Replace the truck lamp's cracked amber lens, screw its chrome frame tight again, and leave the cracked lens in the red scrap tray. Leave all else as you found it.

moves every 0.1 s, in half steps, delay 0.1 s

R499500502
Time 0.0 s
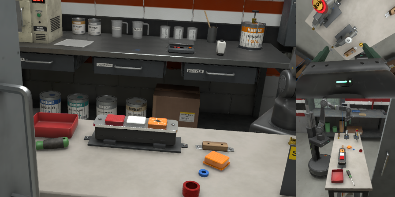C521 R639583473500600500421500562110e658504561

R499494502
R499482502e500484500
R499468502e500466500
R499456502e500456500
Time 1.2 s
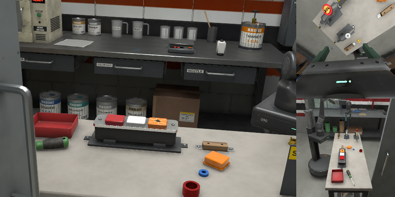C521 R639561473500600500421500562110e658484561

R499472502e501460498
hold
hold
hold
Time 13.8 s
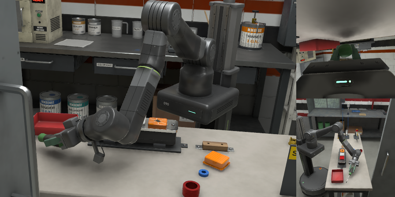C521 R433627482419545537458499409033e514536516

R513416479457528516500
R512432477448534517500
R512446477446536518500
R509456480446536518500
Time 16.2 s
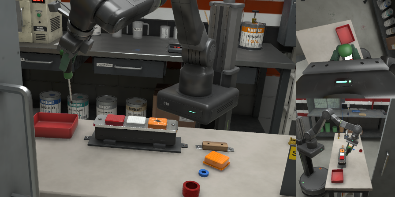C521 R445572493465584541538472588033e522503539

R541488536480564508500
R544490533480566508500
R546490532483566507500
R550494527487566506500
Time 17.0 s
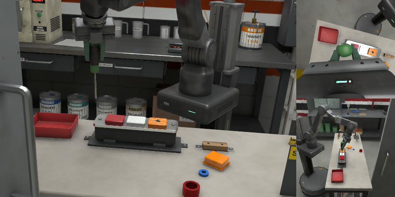C521 R464571505495592540598497520033e526494550

R508542502500520500500
R501522503
R501504503
hold
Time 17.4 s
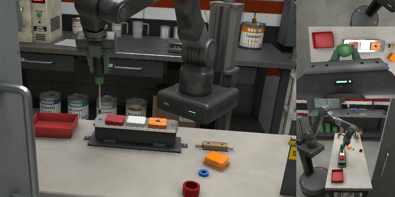C521 R467579506502592540600498500033e524496548

hold
hold
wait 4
R502508501497500501500
R504516499
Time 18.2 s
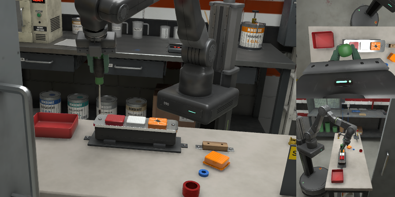C521 R467580506502592540600498501033e524496548

R504514499
R502510501
R501510503
R501510503
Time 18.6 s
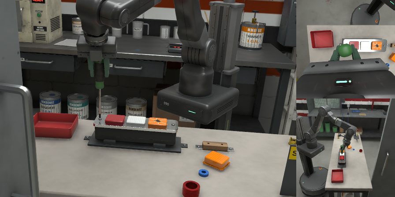C521 R467583506501592539600498501033e524496547

R502506501
hold
hold
hold
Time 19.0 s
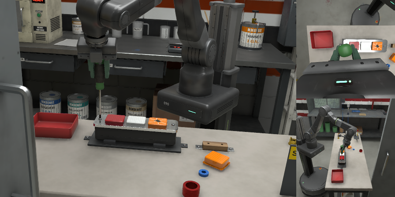C521 R467584506501592540600498501033e524497547

R499506502498478499500
R499506502498454499500
R499506502497432501500
R499506502498416499500
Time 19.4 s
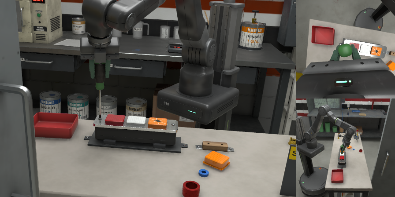C521 R467584506492592539597498524033e526495547

R497506501498404499500
R497506501499394497500
R498506499499390497500
R500506500501390498500
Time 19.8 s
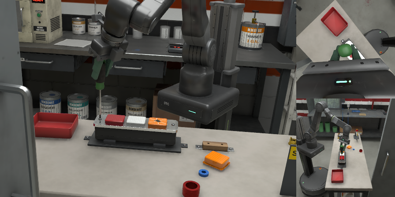C521 R467584505467592523555499583033e534488555

R501506498501392496500
R501504498501394496500
R500504500501398496500
R502504501503404499500
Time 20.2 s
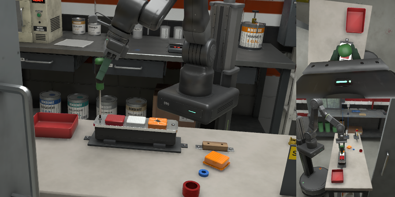C521 R467584505461592492478499598032e539482567

R502504501503412499500
R502504501503416499500
R502504501503418499500
R504504501502420501500
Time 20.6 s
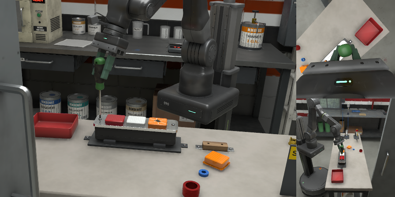C521 R467584504474592470423499563032e539480575

R504504501502418501500
R504504501504412501500
R504504501502404501500
R503504503501398503500
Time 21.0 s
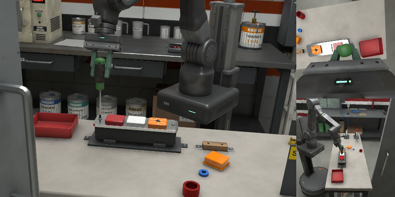C521 R467584504498592461400499504032e533481575

R503504503501394503500
R503504503501392503500
R503504503499392502500
R503504503499394504500
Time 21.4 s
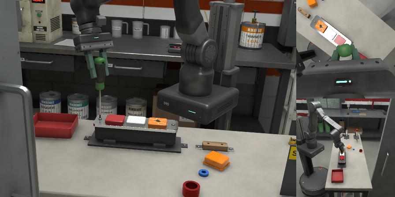C521 R468584504527592471427500431032e523486569

R503504503497400503500
R503504503497410501500
R501504503497428501500
R501504503497448501500
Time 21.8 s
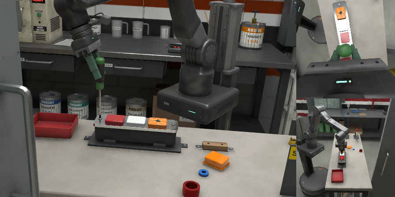C521 R468584505539592495490499401032e515493559

R502504501497472501500
hold
hold
R502496501
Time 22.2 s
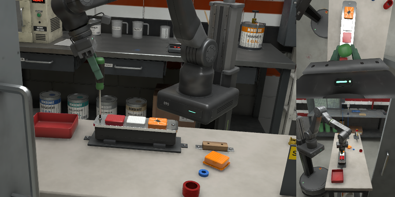C521 R468584505540592502508499400032e514495556

R502488501499504502500
R502486501499524502500
R503488503497546501500
R503494505498568499500
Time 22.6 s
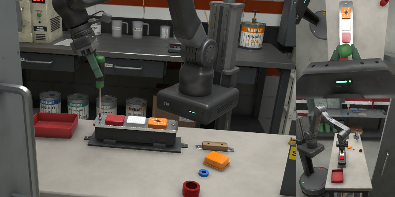C521 R468582505539592497495499400032e515494557

R502496501500586500500
R501498498500600500500
R503498499500608500500
R503498499500612500500
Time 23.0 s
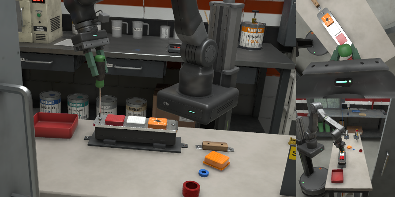C521 R468582505528592473433498426032e520488567

R501498498502610501500
R501498498502606501500
R500498500500600500500
R500496500500594500500
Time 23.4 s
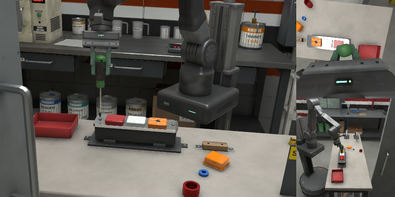C521 R468582504499592461400498498032e531481575

R498498499500588500500
R500498500500584500500
R499498502497582501500
R499498502497584501500
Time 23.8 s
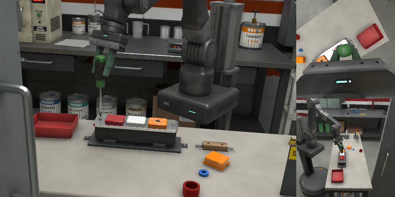C521 R467582504476592470420498560032e538479576

R499500502500586500500
R497500501500592500500
R497498503498598499500
R499498504498604499500
